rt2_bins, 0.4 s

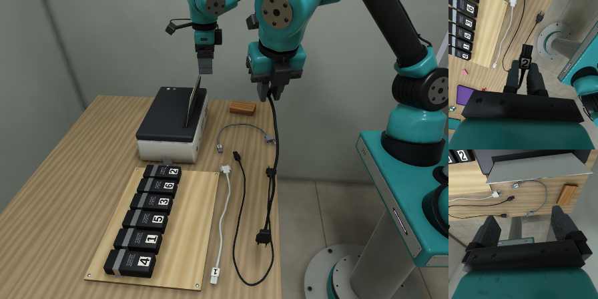R 686 -233 308, 0 0 -100, 0 -100 0, 94. L 539 79 386, 5 -25 -97, -98 -18 0, 18. Camera 621 624 695, 2 -76 -65, -100 -1 -2

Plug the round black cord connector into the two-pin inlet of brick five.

0 128 128 128 128 128 128 0 118 144 124 128 129 185 255
